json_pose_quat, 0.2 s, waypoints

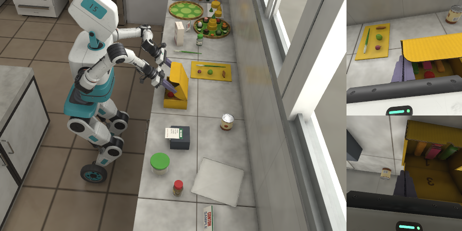R 542 -80 147, 75 -2 -66, 2 100 0, 2. L 547 128 150, 75 0 -66, 1 -100 1, 2. Base. Camera 547 -1502 1434, 0 69 -73, 100 5 5
{"right": {"position": [0.542, -0.080, 0.147], "rotation": [0.413, 0.010, 0.911, -0.004], "gripper": 0.002}, "left": {"position": [0.547, 0.128, 0.150], "rotation": [0.003, 0.911, 0.007, 0.413], "gripper": 0.002}, "base": [0.000, 0.000, 0.000]}

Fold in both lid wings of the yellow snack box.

{"right": {"position": [0.533, -0.080, 0.132], "rotation": [0.481, 0.005, 0.877, -0.004], "gripper": 0.000}, "left": {"position": [0.536, 0.130, 0.133], "rotation": [0.005, 0.876, 0.002, 0.483], "gripper": 0.000}, "base": [0.000, 0.000, 0.001]}
